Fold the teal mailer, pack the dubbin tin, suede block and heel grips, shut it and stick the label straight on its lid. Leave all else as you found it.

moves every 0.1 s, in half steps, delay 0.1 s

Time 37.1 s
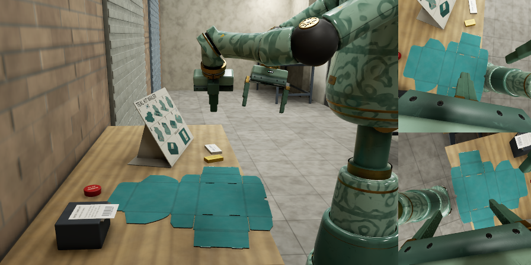C516 R551561519481593468402482506110e579509607 L511559507503590544600500493000e558509429

R500546500e499544499 L500548500e500546500
R501540499e497540500 L500540500e499542499
R500534500e496538501 L500534500e497540497
R500536500e496540501 L501538499e497542497
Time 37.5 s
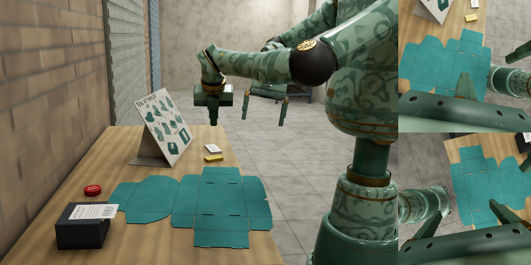C516 R551570519481593468402482506110e579516607 L511568507503590544600500493000e558517429

R500540500e496540501 L500540500e497542497
R500544500e497542500 L501542501e496544499
R501540501e496542501 L503540500e497542497
R503536500e496540501 L501536499e496540496
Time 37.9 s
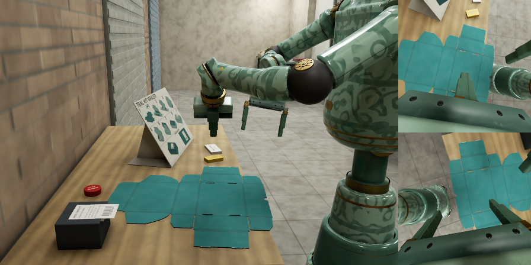C516 R550579519481593468402482506110e578525607 L511577507503590544600500494000e557526428

R501538499e494542500 L500538500e496542499
R501538499e494542500 L500538500e496542499
R500540500e494542500 L500540500e494542497
R500542500e494544500 L500540500e494544497
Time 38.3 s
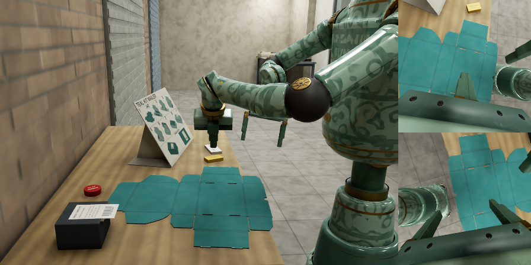C516 R551588519481593468402482506110e577534607 L511586507503590544600500493000e557536428

R500540500e494544500 L503540500e494544497
R501538501e493542502 L503540500e494542494
R501538501e493542502 L500540500501500499500e493542496
R501540499e492544500 L500540500e493544496
